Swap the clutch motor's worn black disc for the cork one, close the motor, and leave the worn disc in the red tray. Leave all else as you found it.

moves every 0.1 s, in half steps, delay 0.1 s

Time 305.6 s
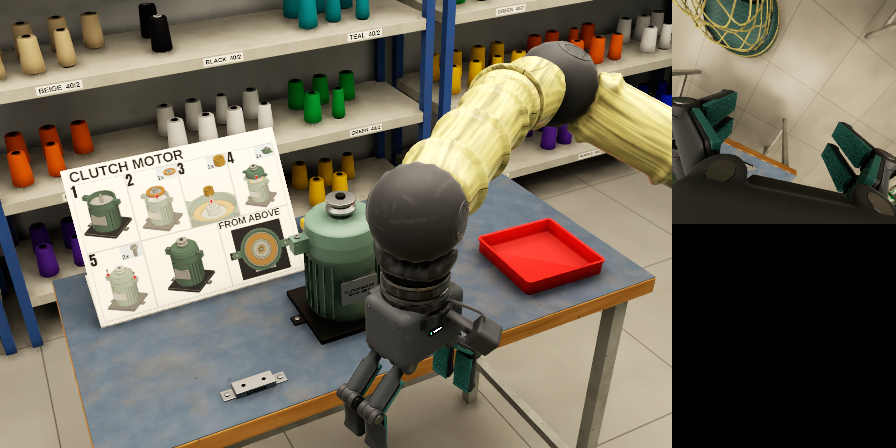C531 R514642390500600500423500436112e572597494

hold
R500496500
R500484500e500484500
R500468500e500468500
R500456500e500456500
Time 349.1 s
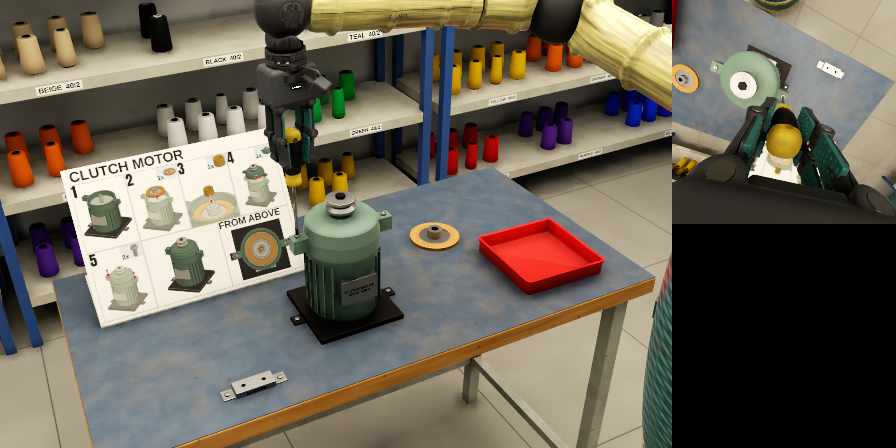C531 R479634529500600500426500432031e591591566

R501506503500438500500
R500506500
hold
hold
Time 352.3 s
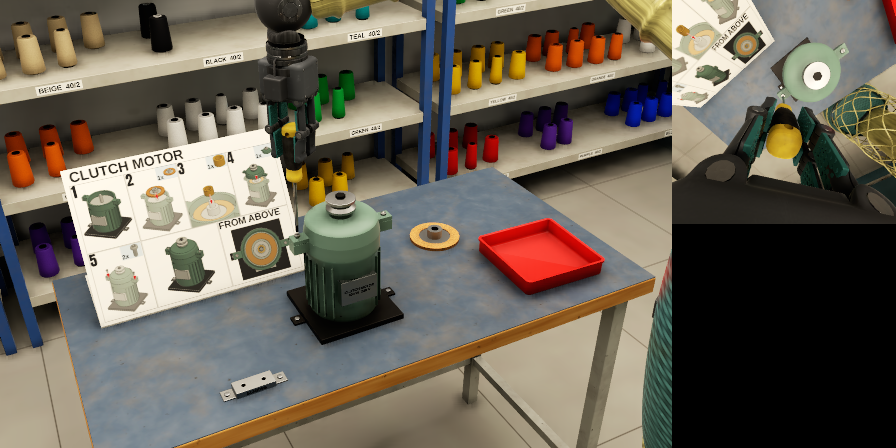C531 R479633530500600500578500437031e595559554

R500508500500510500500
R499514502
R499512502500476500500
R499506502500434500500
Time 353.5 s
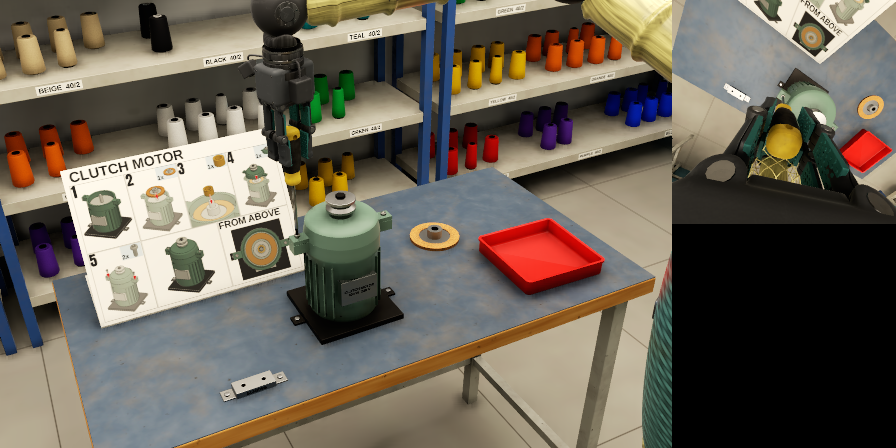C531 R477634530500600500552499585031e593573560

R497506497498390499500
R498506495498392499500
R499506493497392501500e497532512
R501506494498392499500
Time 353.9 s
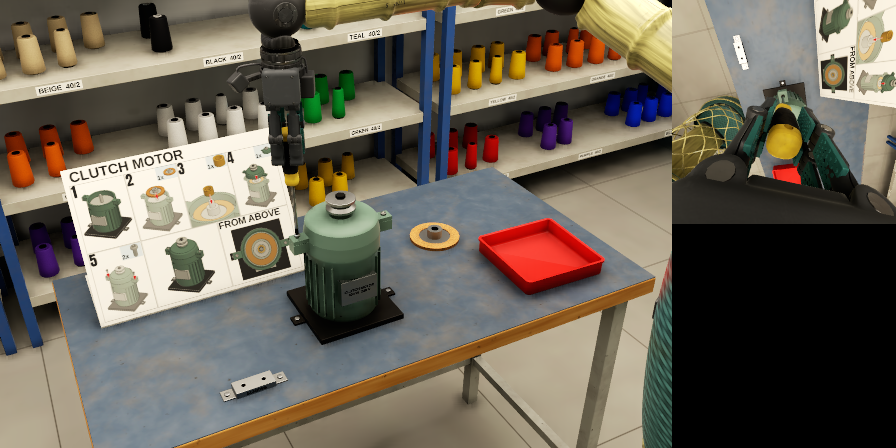C531 R477634530500600501485499599031e592579562

R501506494498390499500
R502506496498390499500
R502506496498392499500e500532511
R503506497498392499500
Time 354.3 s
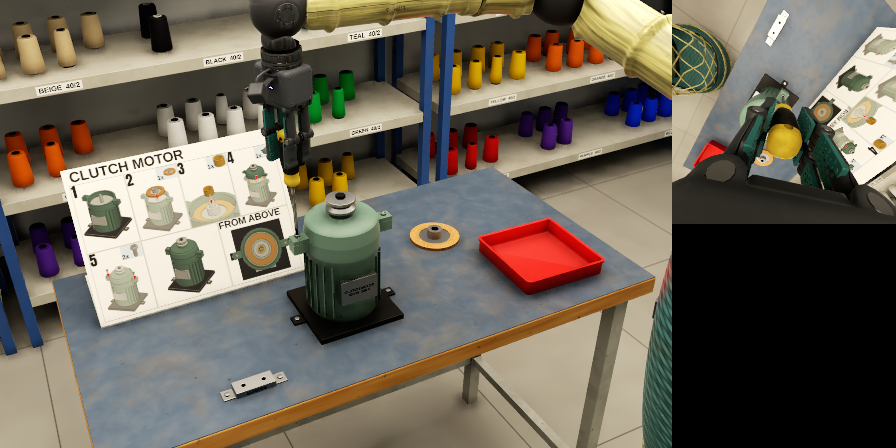C531 R477634529500600501413500549031e591584563

R503506497498392499500
R505506498498396499500
R504506500498396499500
R504506502498396499500
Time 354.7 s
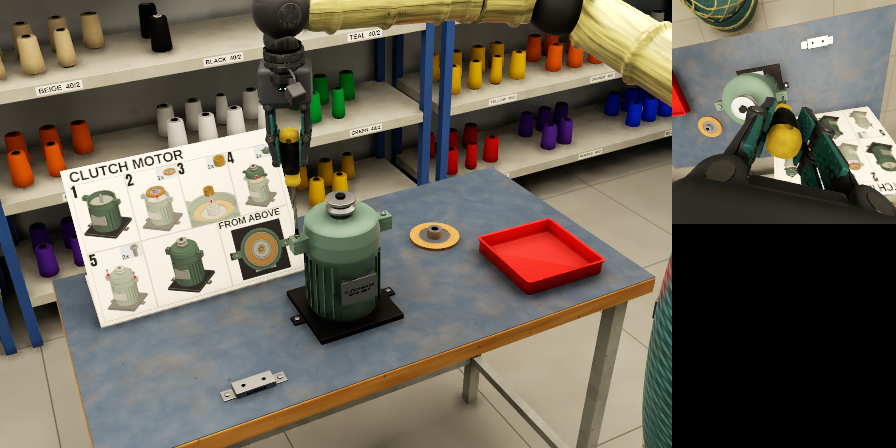C531 R478634529500600500403500474031e591588565

R504506502498396499500e497528507
R503506503500396500500
R503506503500402500500
R503506503500438500500
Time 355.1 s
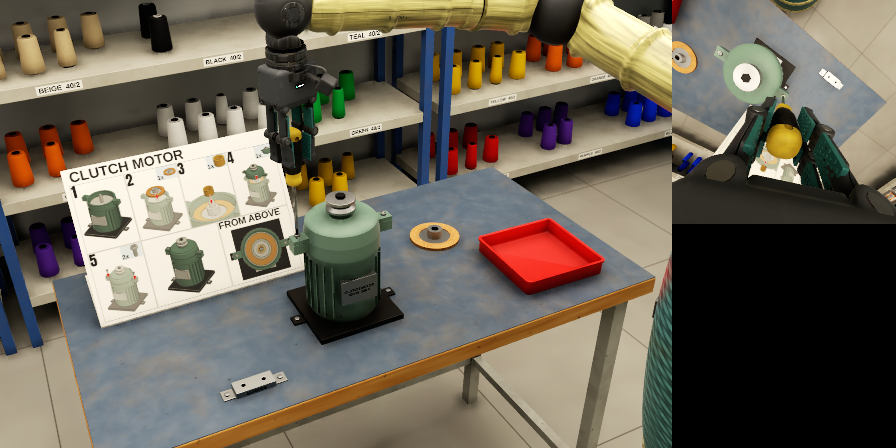C531 R479634529500600500439500421031e592592566

hold
R500506500
hold
R500504500
R500494500
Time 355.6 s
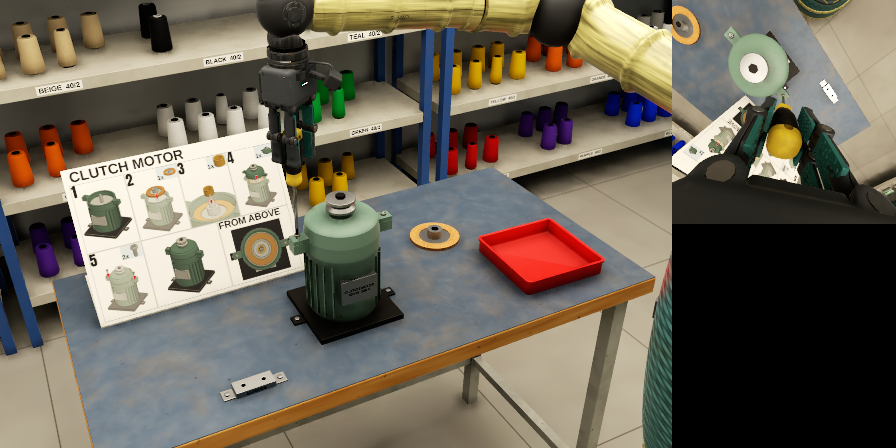C531 R479634529499600500447499415031e592592566

R500486500501506498500
R499484497501542498500
R498492495500580500500
R495498496500598500500e498488495
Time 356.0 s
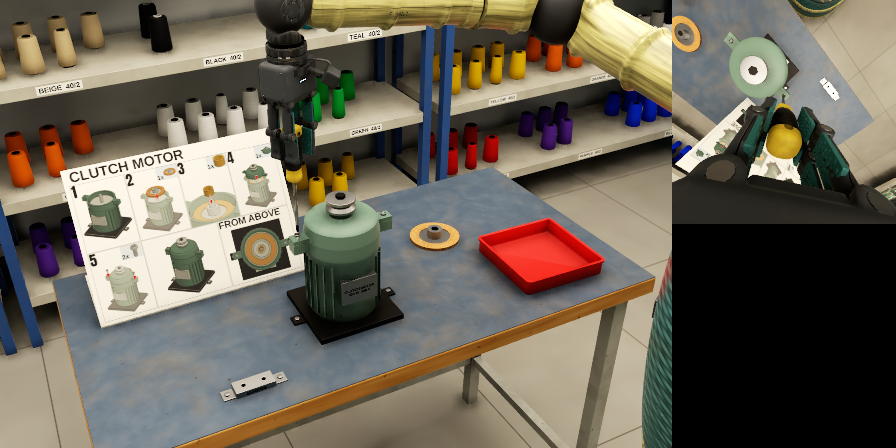C531 R479632529500600500430500429031e592589565

R495500498500600500500
R496500498500602500500
R496498498500602500500
R496498498500602500500
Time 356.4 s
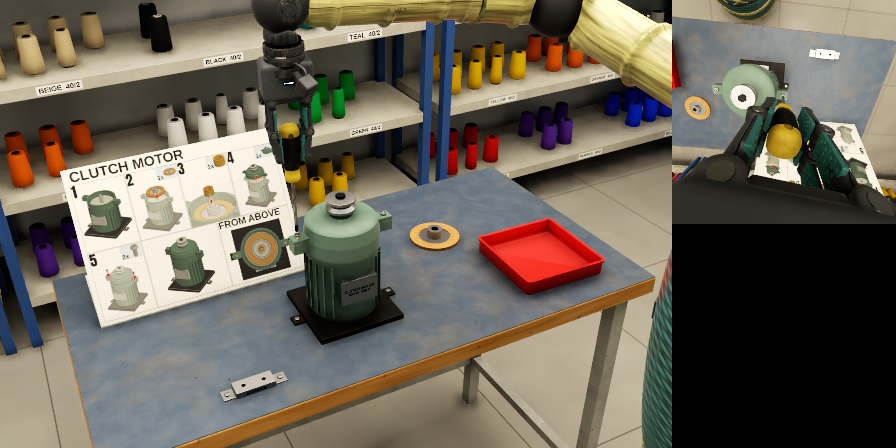C531 R478632529500600500400500506031e591586564

R496500500500604500500e498486495
R497500503500606500500
R498498504502606501500
R498496504502606501500
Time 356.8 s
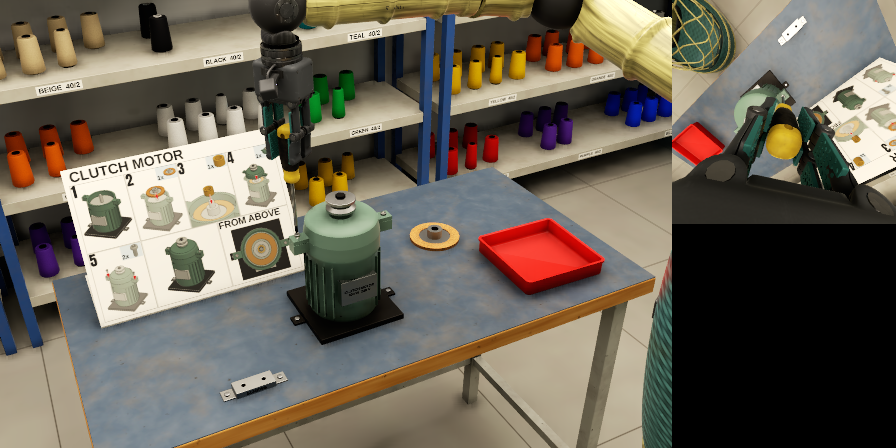C531 R477632529500600500427500568031e591581563

R499498502500606500500
R500500504500606500500
R500500504500606500500e504482495
R503498503500606500500
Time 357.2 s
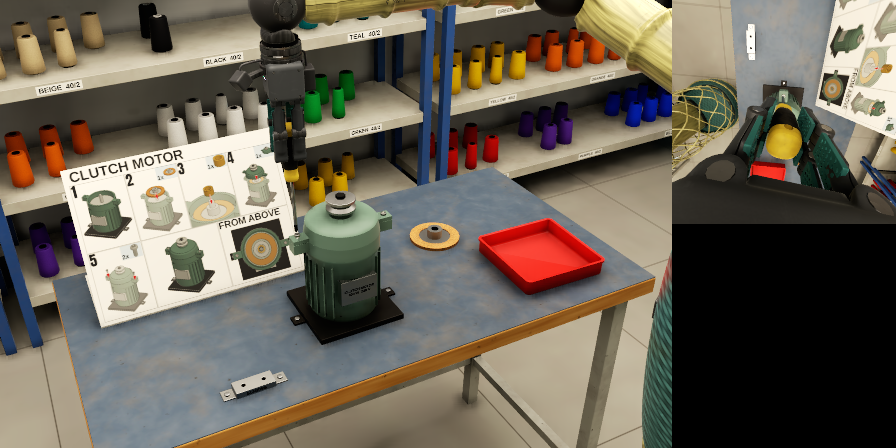C531 R477633530500600500498500600031e592577561

R503498503500608500500
R503500503500608500500
R504500502502606501500
R504498502502606501500
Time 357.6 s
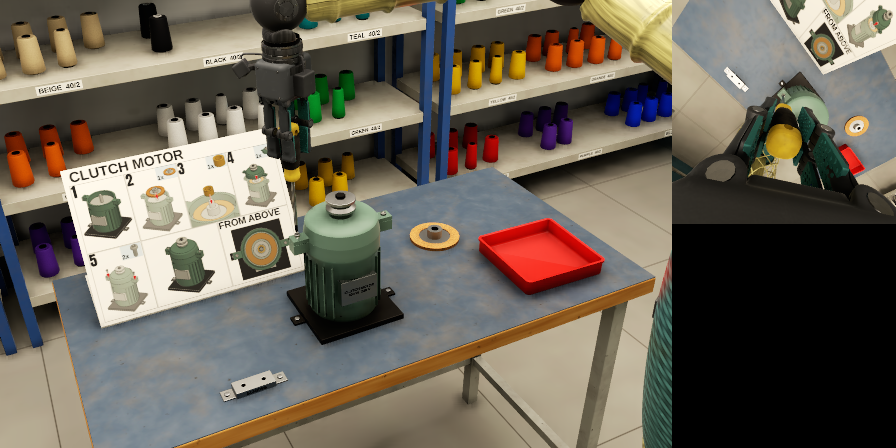C531 R477633531500600500577500563031e594570559

R504498500500606500500
R505498498500606500500e505474489
R505500498500606500500
R505498498500606500500
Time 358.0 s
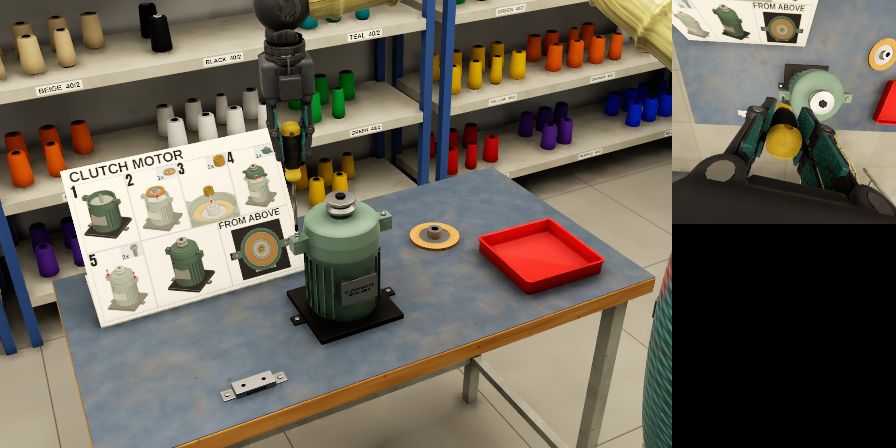C531 R478632531500600500600500499031e595564557

R505498498500608500500
R503500497500584500500
R501504498500540500500
R500510500
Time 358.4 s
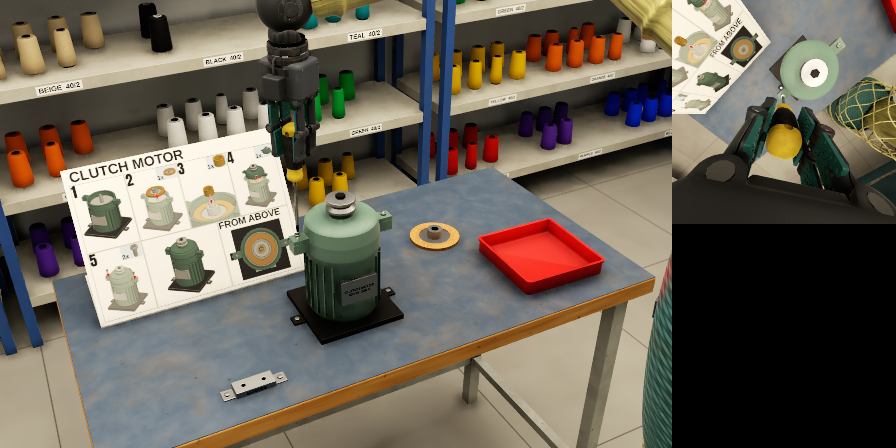C531 R479633530500600500578500437031e595558553

R500514500
R500510500500476500500
R497506501500434500500
R497506503501404498500
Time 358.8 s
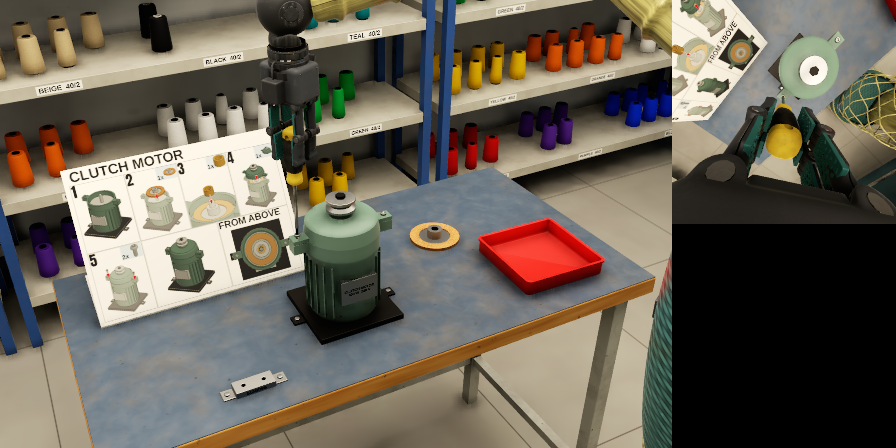C531 R479634530499600500585501447031e595561555

R495506502499392497500
R495506502498392499500e495546522
R496506500500392500500
R496506500500392500500
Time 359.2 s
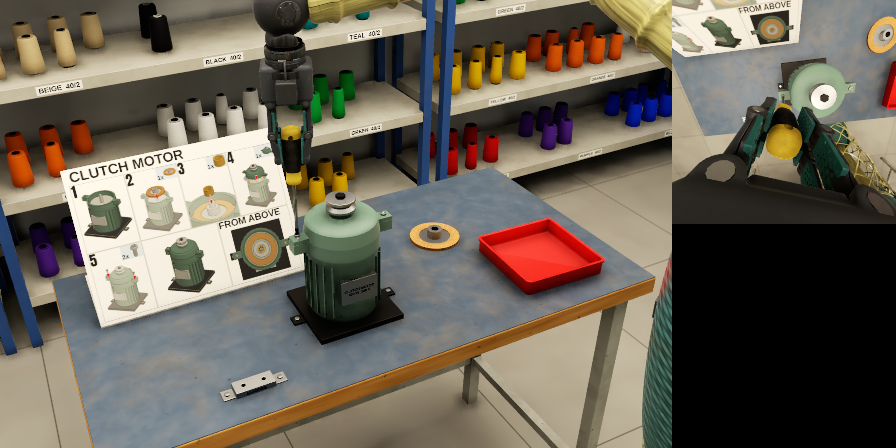C531 R478634531500600500598500522031e594569558

R495506498500390500500
R495506496500390500500
R496506494500392500500
R498506495498392499500
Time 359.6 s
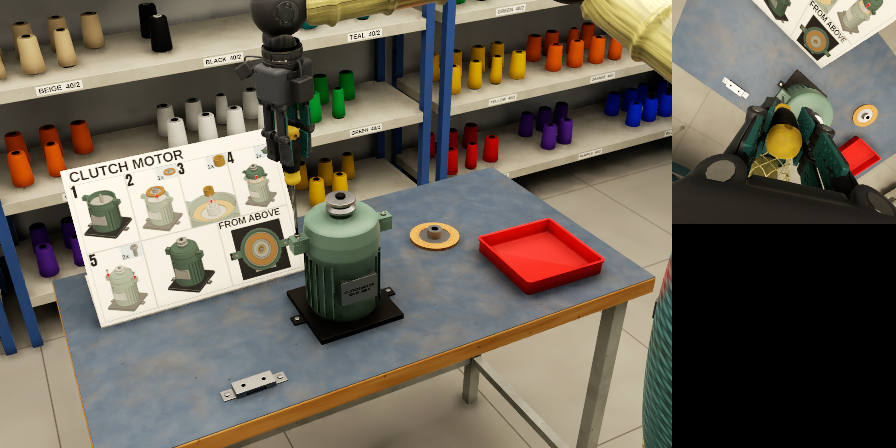C531 R477634530500600501552499585031e592574560

R498506495498390499500
R500506496498392499500e496538514
R500506496497392501500
R500506496497392501500
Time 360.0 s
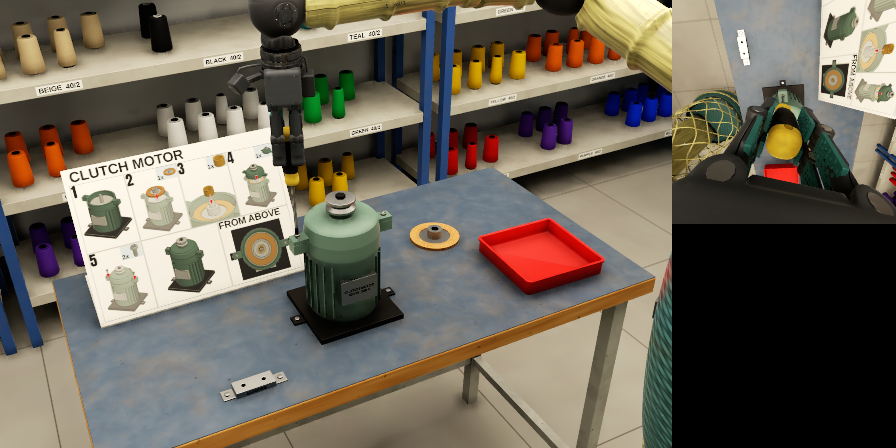C531 R477634529500600501475499597031e591580562

R502506496498392499500
R502506495498390499500
R503506497498390499500
R505506498498394499500
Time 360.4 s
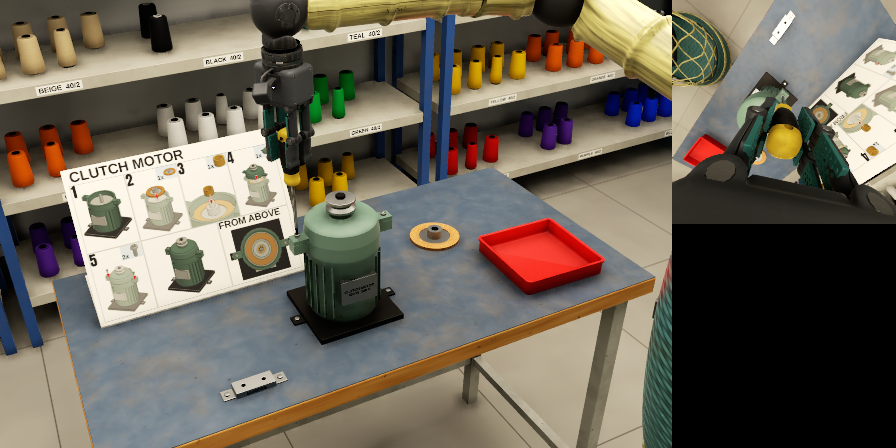C531 R477634529500600500413499549031e591584564

R504506500498396499500
R504506500499396497500e497530507
R504506502501396498500
R504506502500396500500
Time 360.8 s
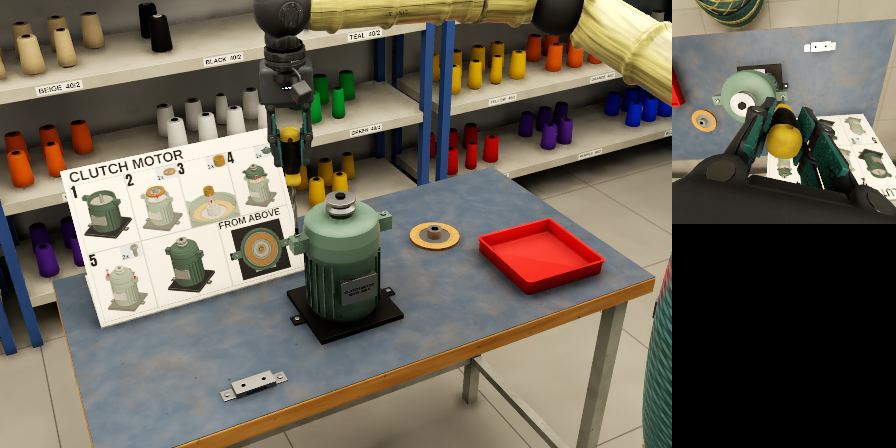C531 R478634528500600500403500474031e591589565

R503506503500396500500
R503506503500402500500
R501506503501438498500
hold
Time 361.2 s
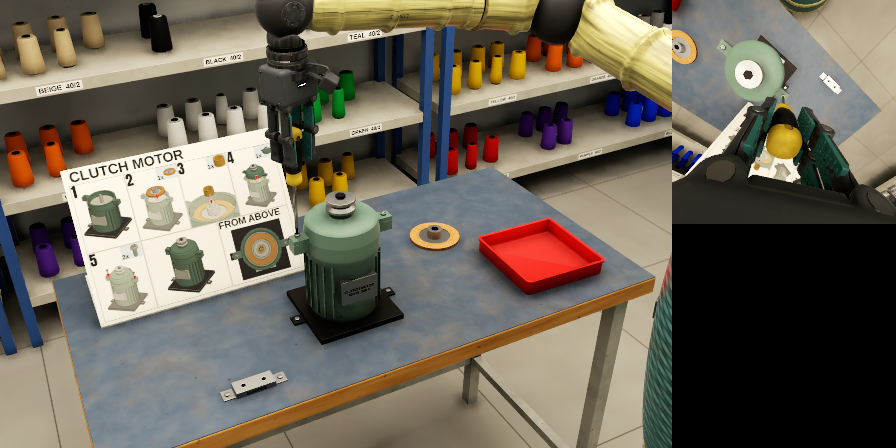C531 R479634529500600500444499417031e592591566

hold
R500506500500498500500
hold
R500504500
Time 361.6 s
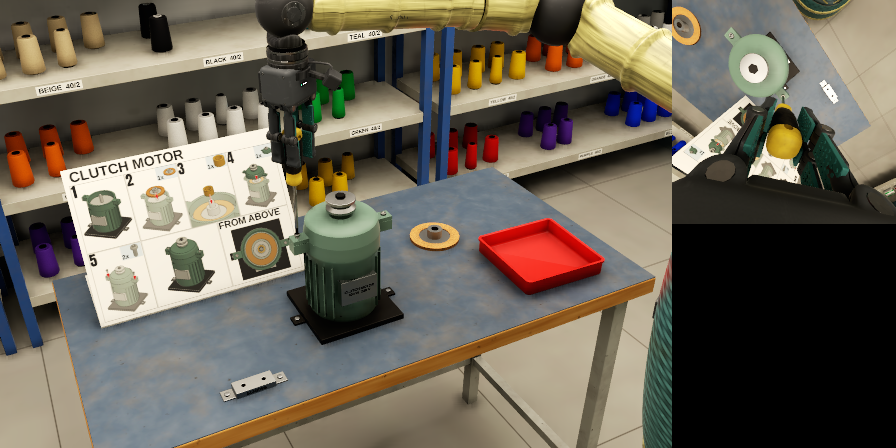C531 R479634529499600500447499415031e592592566

R500494500
R500486500501506498500
R499484497501542498500
R498490495500582500500e498486495
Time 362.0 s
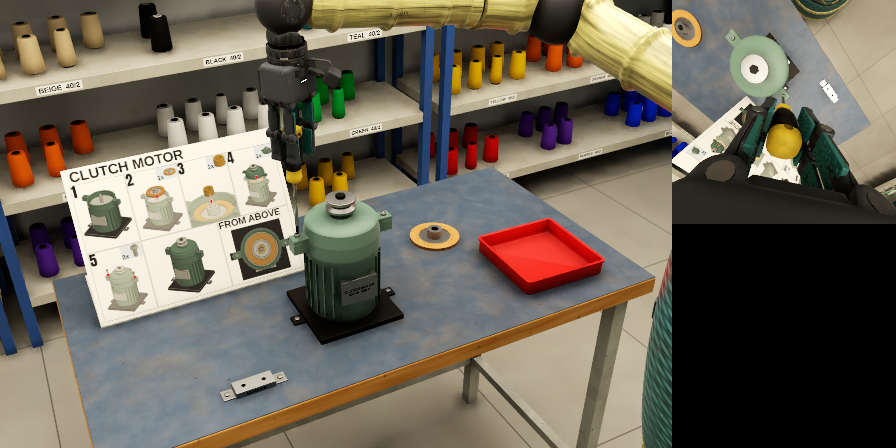C531 R479632529500600500436500423031e591590566

R495498496500600500500e498488495
R495502498500602500500
R495500498500604500500
R496496498500604500500
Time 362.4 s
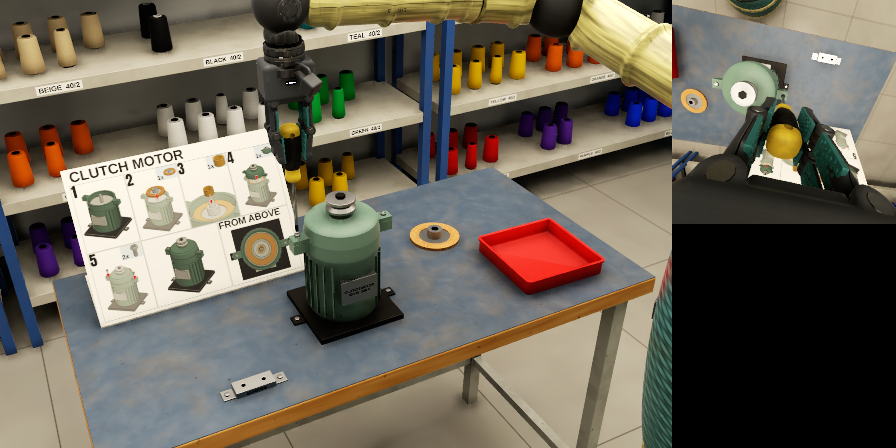C531 R478632529500600499401500488031e591586564

R497498501502602501500e500484496
R497500503502602501500
R497502501500590500500
R498502499500552500500
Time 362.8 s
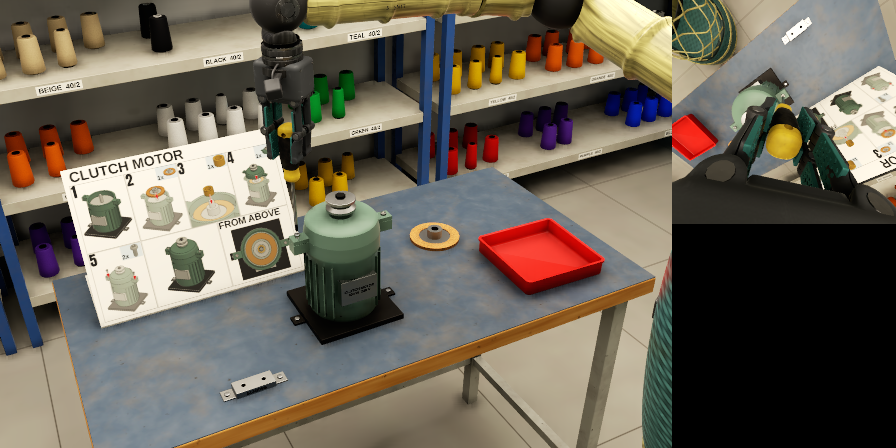C531 R477632529500600500419500558031e591582563

R500508500
R500512500500502500500
R500514500500488500500
R503506499500448500500
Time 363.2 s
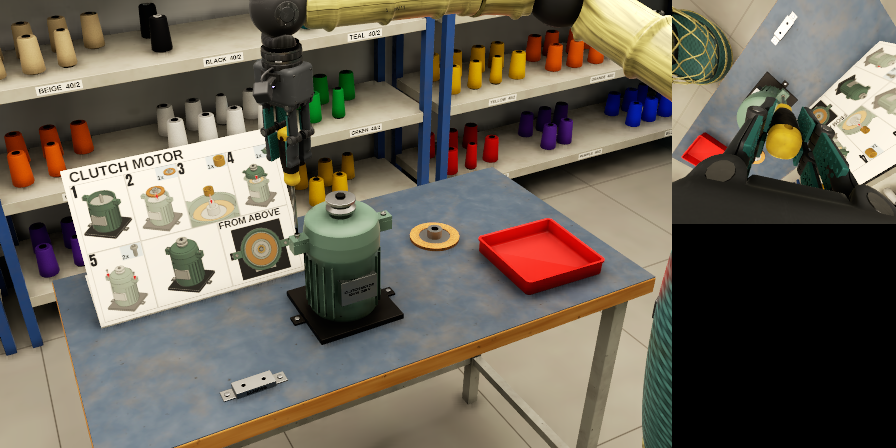C531 R477634529500600500418500557031e591583563

R503506497500412500500
R503506499498398499500
R504504500498396499500e499528508
R504504500498396499500
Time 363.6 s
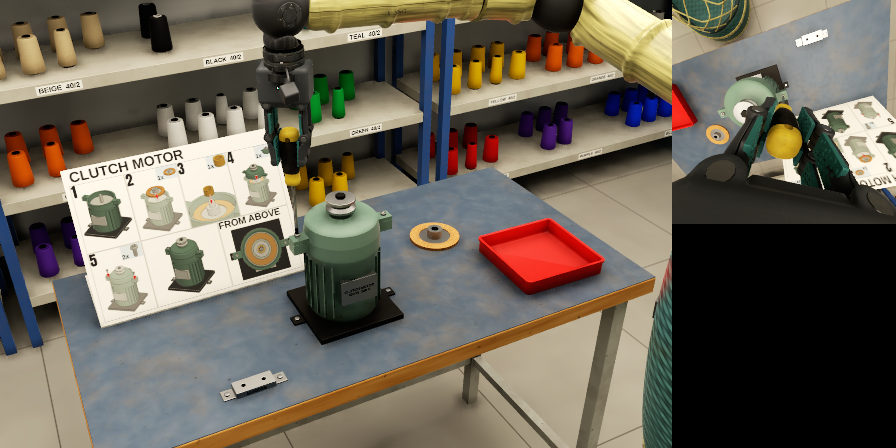C531 R478634529500600500400500496031e591587564

R504504500500394500500
R504504502500394500500
R503504503500396500500
R501504503501414498500
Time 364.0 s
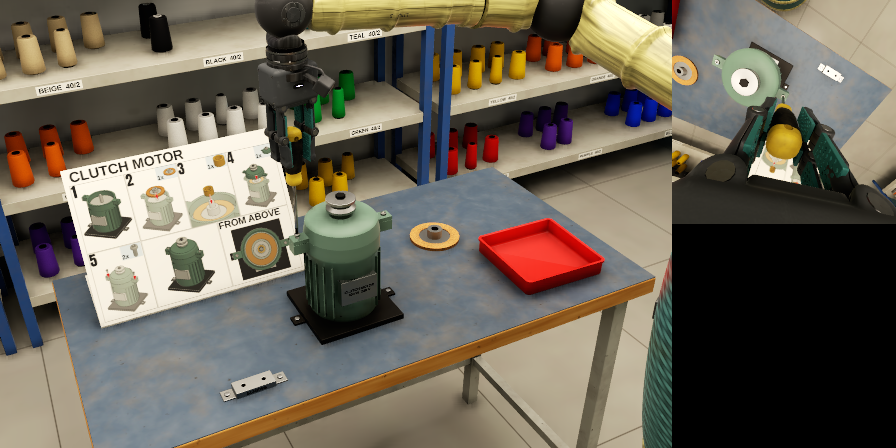C531 R479634529499600500431499427031e592590566

R502504501501454498500
hold
hold
R500494500
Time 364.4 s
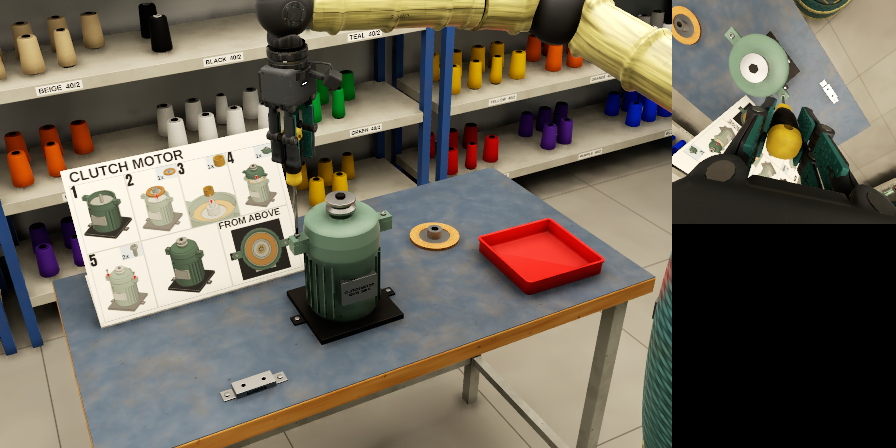C531 R479634529499600500447500415031e592591566

R500484500501506498500
R499484497501542498500e495494496
R498492495500580500500e497490497
R495500496500598500500e500486496
